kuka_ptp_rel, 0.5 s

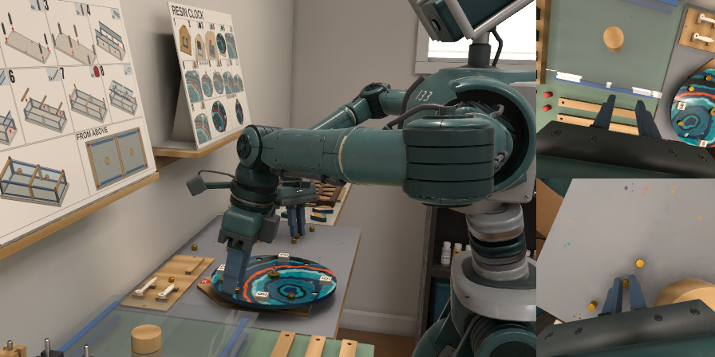R joints 90 58 -115 103 -84 66 -94, 401 -271 19, -14 14 -98, 70 71 0, 13. L joints 121 82 -125 125 -97 75 43, 384 347 141, 20 -1 -98, -1 -100 0, 35. Torso joints 442. Base. Camera 149 1116 482, 23 -95 -22, -97 -24 2

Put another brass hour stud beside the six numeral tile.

R: PTP_REL {A1 4.46, A2 -0.97, A3 3.10, A4 6.74, A5 1.56, A6 5.03, A7 7.91}
R: GRIP(0.0)
L: PTP_REL {A1 -0.01, A2 -0.01, A3 -0.01, A4 -0.06, A5 0.02, A6 -0.02, A7 -0.06}
